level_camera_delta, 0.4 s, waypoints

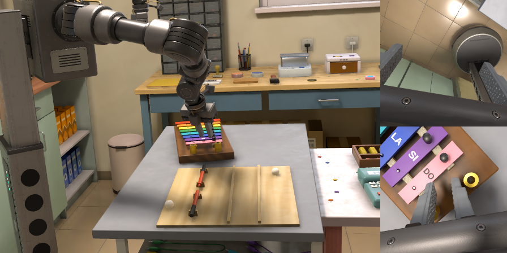R 19 522 1765, 20 89 40, 89 0 -45, 23. L -217 257 2341, 0 100 0, 13 0 -99, 110. Base. Camera 1413, -2 27 96, 100 7 0

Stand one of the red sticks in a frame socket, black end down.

R484510335527469491500 L500500500500500500500 B500500500
